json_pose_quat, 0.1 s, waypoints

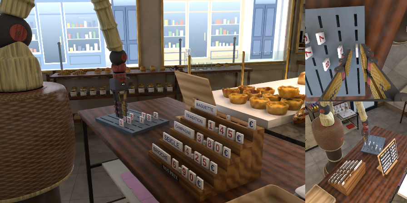R 491 97 87, 1 -1 -100, -99 -12 -1, 21. Base. Camera -115 -1021 473, 56 79 -25, 81 -58 -2
{"arm": {"position": [0.491, 0.097, 0.087], "rotation": [0.000, 0.749, -0.662, 0.007], "gripper": 0.021}, "base": [0.000, 0.000, 0.000]}

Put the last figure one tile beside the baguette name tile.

{"arm": {"position": [0.488, 0.108, 0.080], "rotation": [-0.003, 0.748, -0.663, 0.004]}}
